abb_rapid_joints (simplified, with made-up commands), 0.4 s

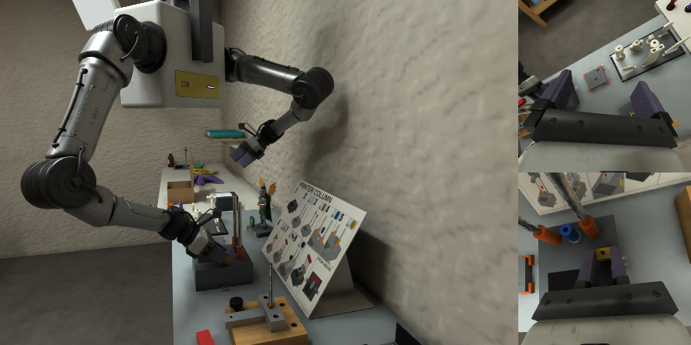R joints 9 39 -91 104 -48 -39 -98, 204 -73 94, 56 53 -64, 68 -73 0, 21. L joints 78 -14 144 141 -90 -59 65, 57 277 322, -65 -40 -64, -20 91 -37, 94. Torso joints 700. Camera 725 -807 505, -46 87 -18, 88 47 0
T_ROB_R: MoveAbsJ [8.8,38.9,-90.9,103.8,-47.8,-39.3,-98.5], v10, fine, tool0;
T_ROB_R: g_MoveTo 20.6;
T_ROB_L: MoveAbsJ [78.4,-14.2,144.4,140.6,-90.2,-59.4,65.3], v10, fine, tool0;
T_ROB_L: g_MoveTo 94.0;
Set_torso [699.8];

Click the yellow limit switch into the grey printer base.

T_ROB_R: MoveAbsJ [8.4,38.3,-90.6,102.3,-48.8,-38.6,-97.6], v20, fine, tool0;
T_ROB_R: g_MoveTo 1.2;
T_ROB_L: MoveAbsJ [78.4,-14.2,144.4,140.6,-90.2,-59.4,65.2], v10, fine, tool0;
